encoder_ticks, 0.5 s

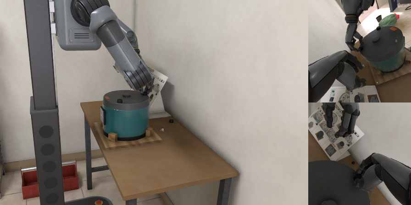R joints 29 26 -79 112 -3 -76 73, 398 73 236, 0 0 -100, 94 33 0, 16, tips 15 31 123, 25 62 124, 6 64 125, -14 43 57. L joints 56 91 -88 123 117 -30 -63, 410 248 272, 0 0 -100, -17 99 0, 29, tips 17 -24 123, 26 -70 125, 6 -69 124, -13 -40 67. Torso joints 837. Base. Camera -116 -1300 682, 36 87 -33, 93 -37 5
2373,2349,1147,3323,2014,1179,2874,16,15,31,123,25,62,124,6,64,125,-14,43,57,2688,3087,1047,3447,3378,1701,1334,29,17,-24,123,26,-70,125,6,-69,124,-13,-40,67,837,0,0,2048

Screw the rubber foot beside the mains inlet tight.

2294,2172,1191,3201,1888,912,3138,0,22,61,111,24,47,118,6,40,112,-13,43,57,2692,3090,1043,3458,3364,1706,1349,29,17,-24,123,26,-69,125,6,-69,124,-13,-40,67,837,0,0,2049
